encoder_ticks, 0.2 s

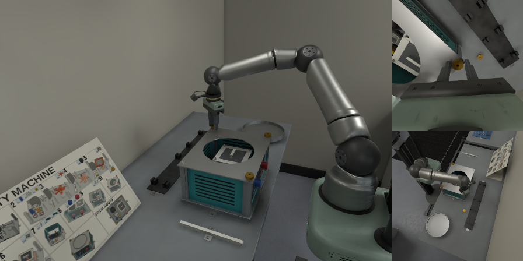R joints 58 49 69 89 -46 75 -33, 575 -148 192, 0 0 -100, 77 -64 0, 34. Torso joints 510. Base. Camera 181 789 671, 41 -80 -44, -90 -44 -5
2703,2602,2835,3059,1520,2903,1672,34,510,0,0,2048

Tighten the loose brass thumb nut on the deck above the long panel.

2719,2643,2892,3058,1470,2938,1395,34,510,0,0,2048
